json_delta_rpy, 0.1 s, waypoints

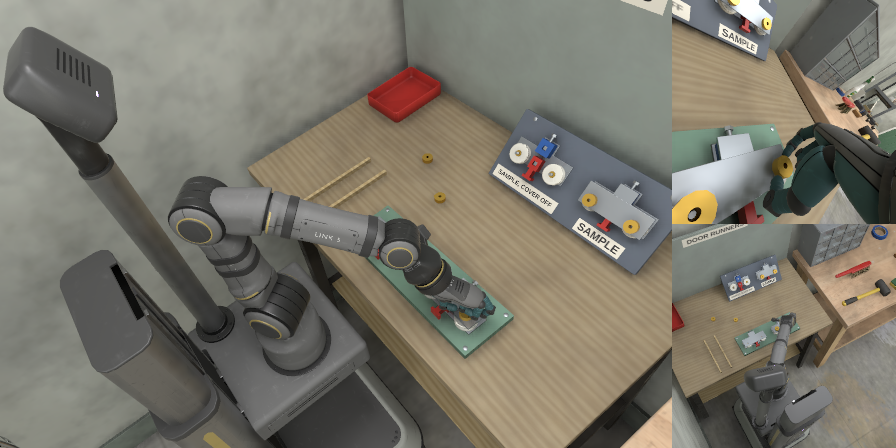R 315 -232 41, -1 1 -100, 51 -86 -1, 16, tips 13 19 90, 16 59 92, 6 38 52. Base. Camera -17 -550 891, 25 58 -77, 80 -57 -17

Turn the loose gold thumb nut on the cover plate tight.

{"arm": {"position": {"x": -0.8, "y": -2.3, "z": 0.0}, "rotation": {"roll": -0.9, "pitch": -0.2, "yaw": 43.0}, "thumb": {"thumb_x": 1.0, "thumb_y": 0.0, "thumb_z": 0.0}, "index": {"index_x": -1.0, "index_y": 0.0, "index_z": 0.0}, "middle": {"middle_x": 0.0, "middle_y": -2.0, "middle_z": 6.0}}, "base": {"forward": 0.0, "left": -0.9, "turn_left": 0.0}}
